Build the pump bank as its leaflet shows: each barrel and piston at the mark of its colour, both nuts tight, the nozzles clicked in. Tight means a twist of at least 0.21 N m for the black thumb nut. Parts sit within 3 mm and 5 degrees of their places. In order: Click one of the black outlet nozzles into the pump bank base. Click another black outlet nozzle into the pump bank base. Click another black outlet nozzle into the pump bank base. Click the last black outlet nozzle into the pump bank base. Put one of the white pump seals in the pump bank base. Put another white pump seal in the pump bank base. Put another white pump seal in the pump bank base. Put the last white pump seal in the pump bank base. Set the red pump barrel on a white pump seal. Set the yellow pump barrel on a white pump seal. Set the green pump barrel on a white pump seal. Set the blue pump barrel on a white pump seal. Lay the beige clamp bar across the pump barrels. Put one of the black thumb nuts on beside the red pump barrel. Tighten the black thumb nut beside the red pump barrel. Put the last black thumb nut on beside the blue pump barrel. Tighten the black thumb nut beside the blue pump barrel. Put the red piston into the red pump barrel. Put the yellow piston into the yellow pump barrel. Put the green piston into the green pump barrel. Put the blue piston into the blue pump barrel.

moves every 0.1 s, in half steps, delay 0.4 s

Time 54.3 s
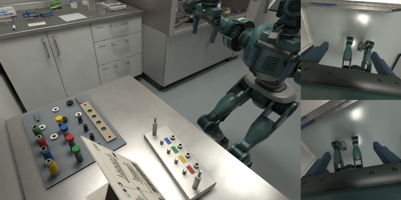C539 R561575458500600500454500589110e558555525 L602582390500600500453500588110e655560351

hold
B500499502
B501497507
B501494514
B502491522
B503488529
B503485536
B504482542
B504480548
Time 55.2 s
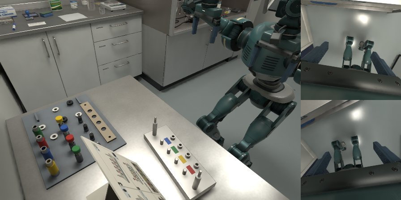C539 R561575456500600500451500587110e556555524 L603582390500600500450500587110e657560352

B505478554
B506476560
B507474564
B507472568
B507470572
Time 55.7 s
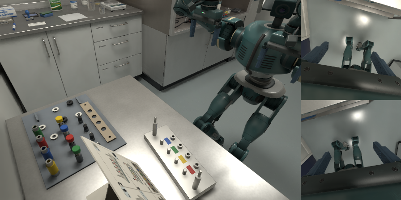C539 R558575447500600500438500578110e544555514 L610582388500600500437500578110e669560359

B508469576
B509468578
B509468580
B509467581
B509467582
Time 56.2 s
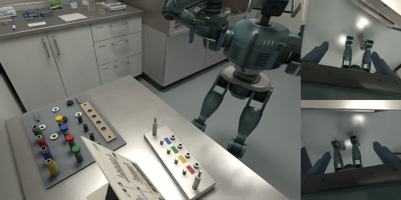C539 R557575432500600500419500559110e526555493 L623582388500600500419500558110e687560374

B509467582
B508467581
B508467580
B508468578
B508469576
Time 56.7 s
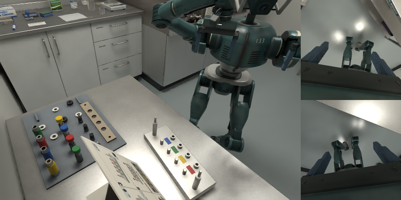C539 R562575413500600500405500532110e513555463 L638582393500600499405500531110e703560399

B508470573
B507472569
B507474565
B506476560
B505477555
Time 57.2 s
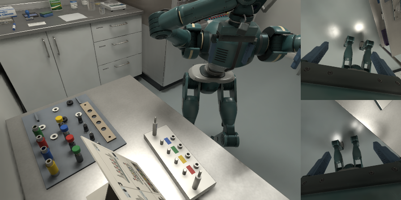C539 R571575398500600500400500502110e510555430 L650582401500600499400500501110e710560427

B505480549
B504482543
B503485536
B502488530
B502491523
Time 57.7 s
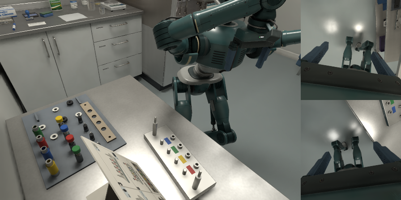C539 R581575388500600500402500478110e515555405 L657582410500600500403500477110e710560450

B502493516
B501496508
hold
hold
hold
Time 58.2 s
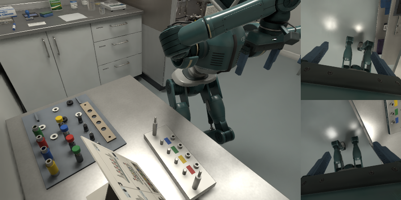C539 R588575385500600500406500467110e520555391 L660582415500600500406500466110e707560462

hold
hold
R502500499
R504504500501500497500
R511508499503500497500
R517510499506500493500
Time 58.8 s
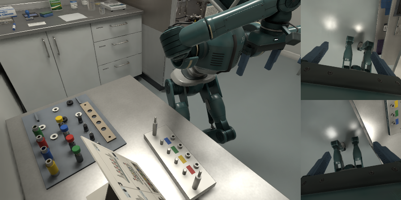C539 R588575384500600500406500466110e520555390 L660582415500600500406500465110e706560463

R523512498507500490500e501506497
R528516498508500488500e499506498
R533516500510500484500e500510496
R538518502513502481500e499512494
R543516507517504479500e498514492
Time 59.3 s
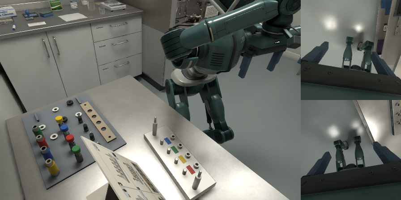C539 R591577384505600503406505466110e521557389 L660582415500600500406500465110e706560463

R545512517520506476500e497516493
R547504525525508473500e493516494
R549494535532510470500e489520494
R548478546540514466500e484522494
R542460558548518467500e479522497
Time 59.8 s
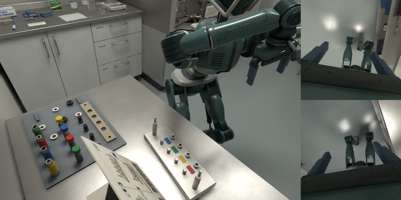C539 R601582385521597515408525470110e521559388 L660582415500600500406500465110e706560463

R536442563556520468500e475522498
R529426564563522469500e473522499
R521412559569522473500e470524501
R512400550575520476500e470522503
R504392538583520479500e469524504
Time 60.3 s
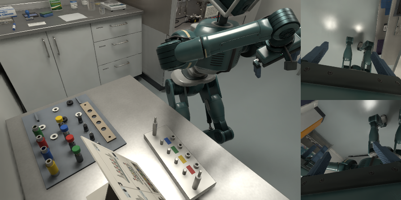C539 R614576397551575542418558497110e518564386 L660582415500600500406500465110e706560463

R497386521586520482500e467526504
R486386504593520488500e468526506
R481388487598516492500e466528507
R477398469601514495500e467526509
R473412451606512500500e466526511
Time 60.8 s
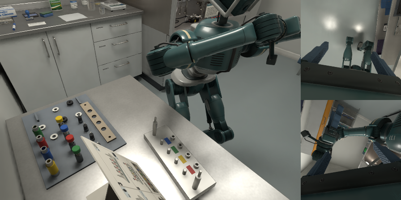C539 R618549411575521563438555556110e510570387 L660582415500600500406500465110e706560463

R469428437609508502500e465524514
R470450426611504506500
R472478420612502510500
R473504418613502512500
R473528418614502513500
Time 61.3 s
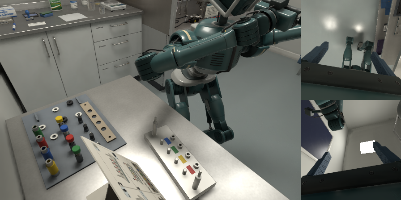C539 R612522402583463542450483585110e500577389 L660582415500600500406500465110e706560463

R465548415617502514500e458518528
R440558409620508511500e448516540
R396550398617522501500e434514557
R346530395609534487500e427510576
R314514408597540475500e427506589
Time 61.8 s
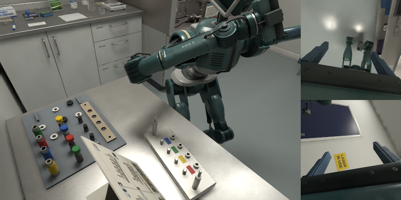C539 R604521380589455490458412522110e491583394 L660582415500600500406500465110e706560463

R300508434588544466500
R297512466583544460500
R299522489578544455500
R297546499579546452500
R286590489585552456500
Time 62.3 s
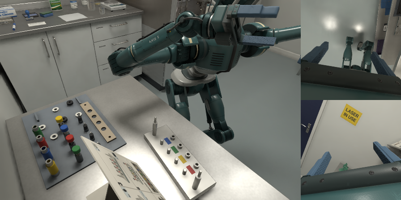C539 R565531354575485436442438447110e473587412 L660582415500600500406500465110e706560463

R290628474584554472500
R316642473576548487500e492488554
R341636490568540495500e496478539
R354622513564536499500e499470531
R363608533559534499500e501466526
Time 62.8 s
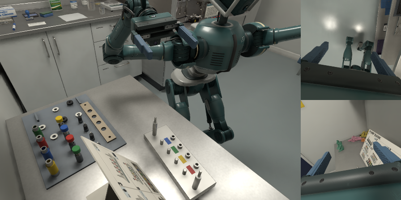C539 R508547350540524412408512462110e460589441 L660582415500600500406500465110e707560463

R375592549555532499500e503464525
R388576563551530501500e505462524
R399558571547530501500e506462517
R411542574543528498500e508460512
R423528575539526498500e509460509
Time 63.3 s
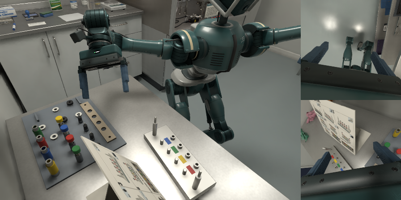C539 R467581353514573433404527509110e459583452 L660582415500600500406500465110e706560463

R433516575535524499500e510466511
R444506570531522501500e510466507
R453498566529522500500e511466504
R462492561526520499500e512468501
R470488554522516499500e512470501
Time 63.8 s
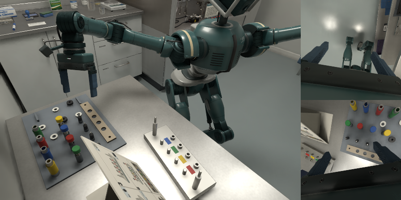C539 R442594373503594466412519543110e461573458 L660582415500600500406500465110e706560463

R475486547518514501500e511472499
R481486540515514500500
R486488533513512499500
R488488527509508500500
R492490521507506501500
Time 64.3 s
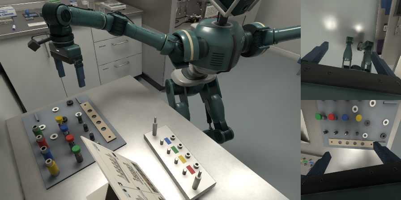C539 R431593390500599489422507562110e464564459 L660582415500600500406500465110e706560463

R495492513506504499500
R496496506
hold
hold
hold
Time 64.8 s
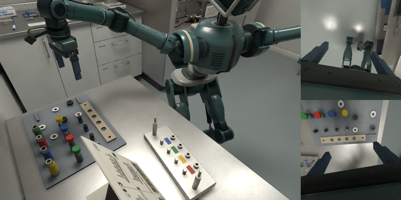C539 R427590398500600499427501569110e465560459 L660582415500600500406500465110e706560463

R501524493500502500460e504492505
R502550486500502500460e503494505
R502572479500500500460e495512503
R501590473500500500460
R499600474499500498460
R500604480497500499460
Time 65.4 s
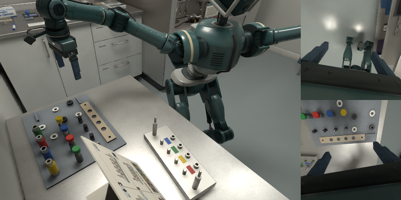C539 R427592398500600500428500569106e466559458 L660582415500600500406500465110e706560463

R501602488498500501460
R502594495500500500465
R499576498
R500556500
R500530500
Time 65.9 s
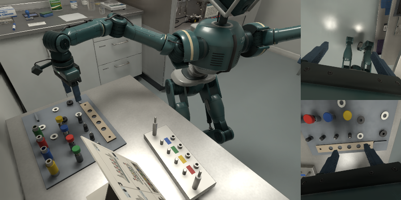C539 R427616391501600499428501570061e463566458 L660582415500600500406500465110e706560463

hold
hold
hold
hold
R498508501
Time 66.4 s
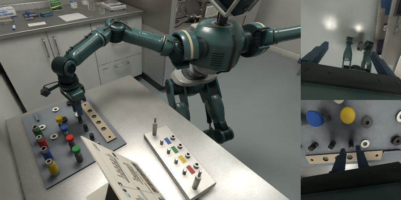C539 R427635390501600500428501570026e461571458 L660582415500600500406500465110e706560463

R496518502
R498532501
R500542500
R500536500
R500522500
hold
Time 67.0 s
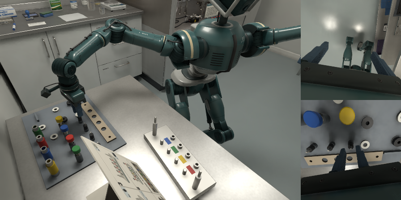C539 R427637391501600500428501570026e461571458 L660582415500600500406500465110e706560463

R500502500
hold
hold
R500500500500500500474
hold
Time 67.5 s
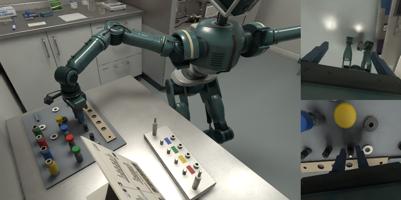C539 R427644391501600500428501570026e461573457 L660582415500600500406500465110e706560463

hold
hold
R500488500
R502464499
R516448492
R542444481
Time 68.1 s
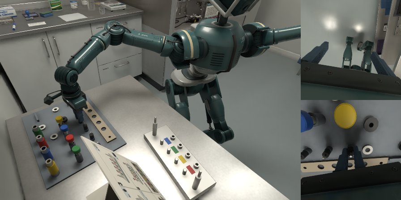C539 R427644391501600499428501570015e461573457 L660582415500600500406500465110e706560463

R565452468500498500500
R581464460
R590478456500498500500
R594486455500496500500
R595490452
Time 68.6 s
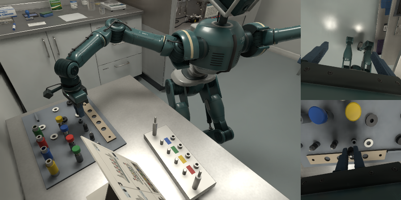C539 R431634388500600499428501570015e462570458 L660582415500600500406500465110e706560463

R595494454500498500500
R595496454500496500500
R595496454
R595496452499496498500
R593496453
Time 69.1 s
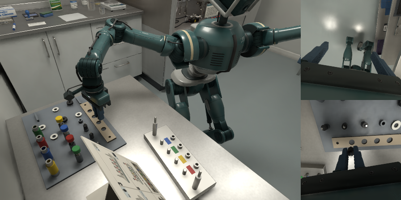C539 R456628376500600499426500568015e462570452 L660582415500600500406500465110e706560463

R594496455500496500500
R595496452
R595496452500498500500
R593496453500498500500e557582403
R595496452500496500500e558536416
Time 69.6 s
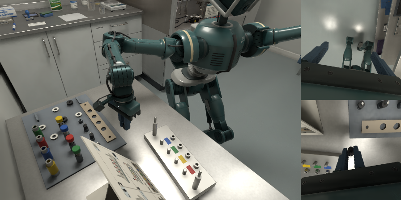C539 R482626364500600499424501566015e462579436 L660582415500600500406500465110e706560463

R595494454e558506425
R595496454e557496434
R595496454500496500500e562494438
R594498455e565488441
R590502456e562476449
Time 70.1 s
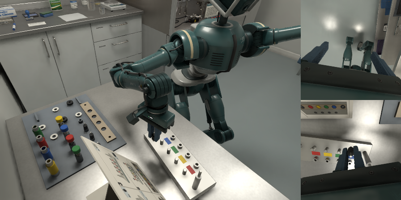C539 R509625351500600501423500563015e474601410 L660582415500600500406500465110e706560463

R574508464497498499500e548478465
R552516474e530484479
R530518484e515492491
R511510495e506496495
hold
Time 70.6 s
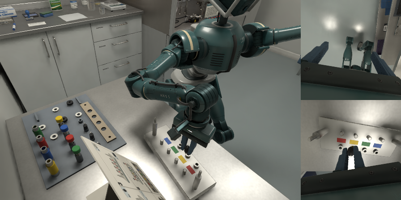C539 R535624338499600501421498562015e492597393 L660582415500600500406500465110e706560463

hold
hold
R502510504
R502520510501500497500
R502524508
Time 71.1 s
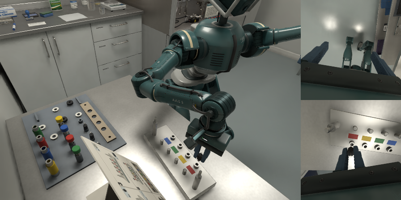C539 R543627334499600500421499561015e497595390 L660582415500600500406500465110e706560463

R503522505501500497500
R502514504
hold
hold
hold
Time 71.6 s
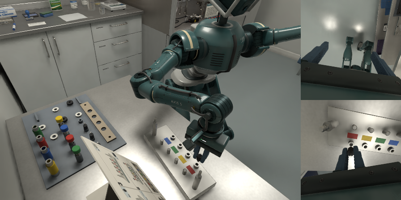C539 R543630336501600500421500561015e495597391 L660582415500600500406500465110e706560463

R499508498
R499516498
R500518500
R500516500
R500518500
R500522500
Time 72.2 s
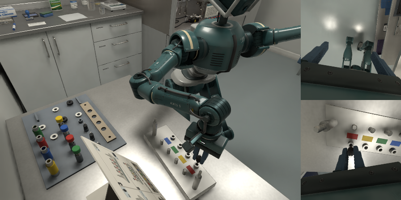C539 R543633336501600500421501561015e495598391 L660582415500600500406500465110e706560463

R500526500
R500526500500500500500
hold
hold
R500506500
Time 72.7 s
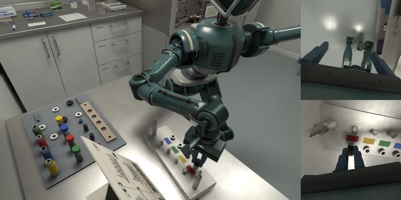C539 R543637336501600500421501561015e494599392 L660582415500600500406500465110e706560463

R500496500
R502494499
hold
hold
hold
R500494500499500498514
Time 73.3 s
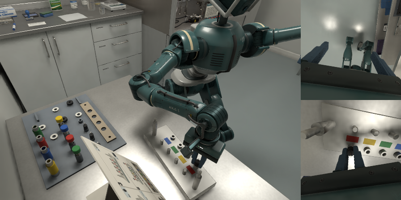C539 R543638336501600500421501561015e494600392 L660582415500600500406500465110e706561463

R500494500499500498511
hold
R500502500
R500488500
R500464500
R493448503
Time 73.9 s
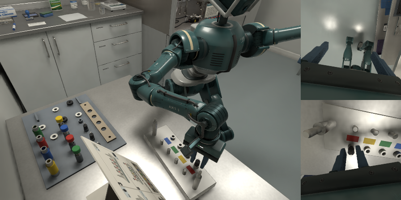C539 R543637336502600500421502561026e494600392 L660582415500600500406500465110e706560463

R478446510
R454454519501502502500
R424470531
R405486537500502500500e429488557
R398496541500504500500
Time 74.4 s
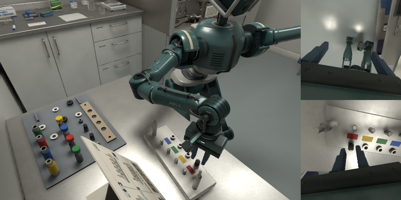C539 R542630336502600500421501561026e494597391 L660582415500600500406500465110e706560463

R398500541
R400504542500502500500
R400504542501504502500
R399504540501504502500
R399504540500504500500
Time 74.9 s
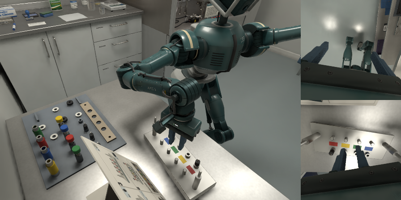C539 R521623344501600500422501563026e480594403 L660582415500600500406500465110e706560463

R398504543500504500500
R398504541
R399504540501504502500
R399504540
R399502540500504500500e487496552
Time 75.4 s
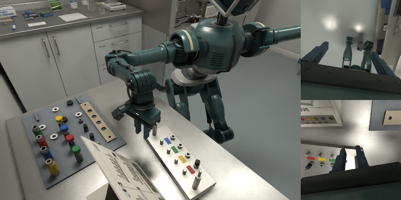C539 R493624356501600499424501565026e466591424 L660582415500600500406500465110e706560463

R398504541500504500500e491498546
R398506541
R402512541501504502500
R407518537
R424528531
